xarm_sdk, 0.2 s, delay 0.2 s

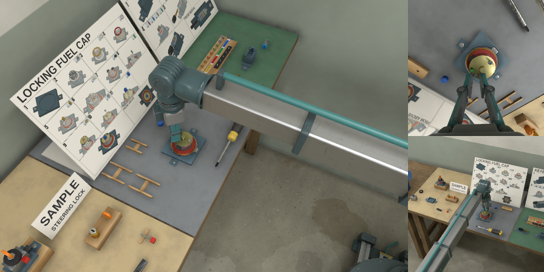R 817 -401 57, 0 0 -100, -30 95 0, 15. Base. Camera 748 157 828, -2 -58 -81, -100 2 1
arm.set_servo_cartesian([817.1, -400.9, 56.7, 179.9, 0.0, -162.3])
arm.set_gripper_position(131)
base.move(0.0, 0.0, 0.0)

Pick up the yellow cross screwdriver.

arm.set_servo_cartesian([809.8, -403.6, 81.1, 179.7, -4.9, -183.8])
